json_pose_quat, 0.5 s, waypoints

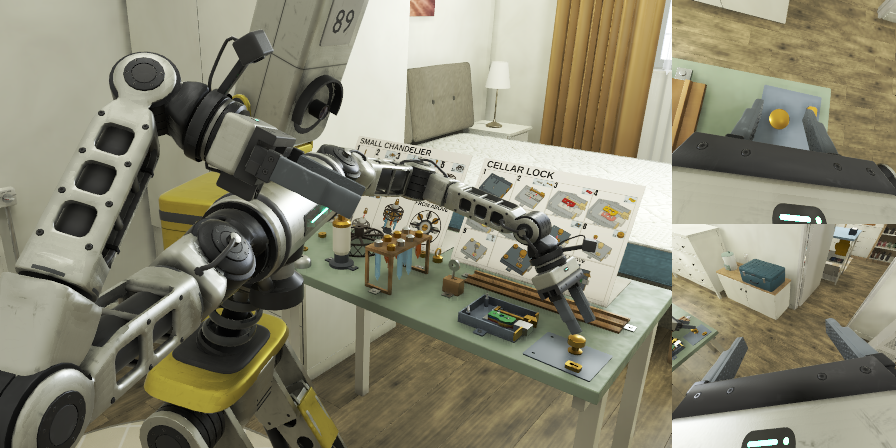R 252 -295 492, 90 13 -42, 24 -95 22, 110. L 540 336 74, 55 -26 -80, -42 -91 0, 56. Base. Camera 409 -784 652, -31 89 -34, 95 33 0
{"right": {"position": [0.252, -0.295, 0.492], "rotation": [0.026, 0.826, 0.163, 0.540], "gripper": 0.110}, "left": {"position": [0.540, 0.336, 0.074], "rotation": [0.071, 0.925, -0.205, 0.312], "gripper": 0.056}, "base": [0.000, 0.000, 0.000]}

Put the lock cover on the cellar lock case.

{"right": {"position": [0.252, -0.294, 0.492]}, "left": {"position": [0.539, 0.337, 0.023], "rotation": [0.070, 0.926, -0.205, 0.309]}}
